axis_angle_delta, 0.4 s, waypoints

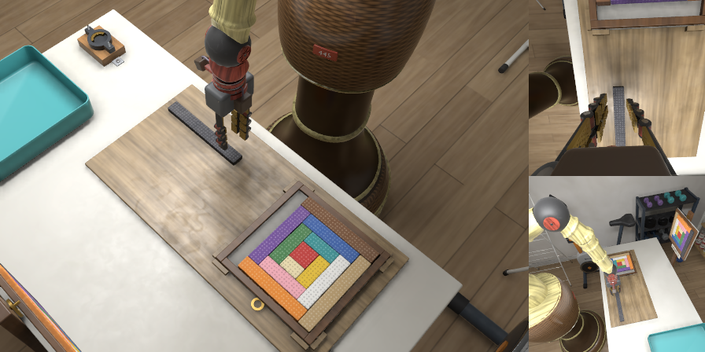R 480 -104 87, 1 1 -100, 95 -31 0, 39. Base. Camera 1104 232 1093, -48 -19 -86, -42 91 3

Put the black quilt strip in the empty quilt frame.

position: -2.2 -8.4 -2.2; rotation: -0.96 0.28 -0.03 0.6
base: 0.0 0.0 0.0
